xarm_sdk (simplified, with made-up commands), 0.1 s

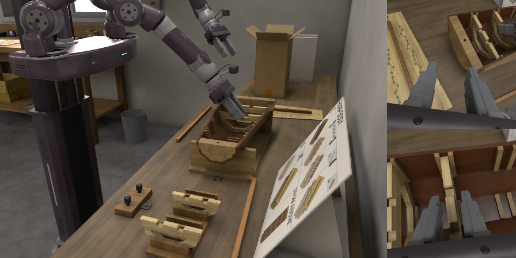R 602 87 116, 65 5 -76, 8 -100 0, 30. L 461 355 268, 65 -31 -69, -43 -90 0, 40. Base. Camera 920 -926 516, -40 82 -40, 90 43 -2
right.set_servo_cartesian([601.9, 87.4, 115.7, 179.9, -40.9, 4.8])
right.set_gripper_position(274)
left.set_servo_cartesian([461.3, 355.1, 267.6, -179.9, -46.2, -25.4])
left.set_gripper_position(362)
base.move(0.0, 0.0, 0.0)

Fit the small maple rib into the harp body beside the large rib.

right.set_servo_cartesian([602.0, 87.3, 122.7, 179.9, -40.9, 4.8])
left.set_servo_cartesian([461.4, 355.0, 267.6, -179.8, -46.2, -25.4])
base.move(0.0, 0.1, 0.0)
